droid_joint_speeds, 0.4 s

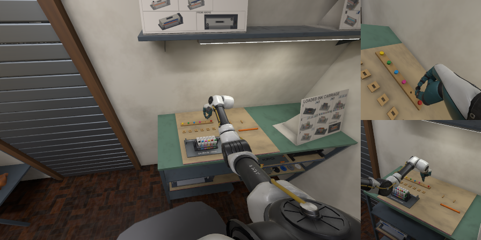R joints 44 23 57 32 -65 -24, 640 -412 76, 5 1 -100, 98 17 5, 2, tips 15 34 124, 16 59 125, 7 44 66, -10 40 58, -21 40 53. Torso joints 398. Base. Camera 78 -30 665, 69 -22 -69, -31 -95 0

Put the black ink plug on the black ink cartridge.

[-0.57, 0.13, 1.27, 0.19, -0.58, 0.34, 1.00, 0.001, 0.012, -0.003, 0.002, -0.015, -0.005, 0.000, 0.003, -0.002, -0.002, 0.006, -0.003, -0.001, 0.003, -0.002, 0.000, 0.000, 0.000, 0.000]
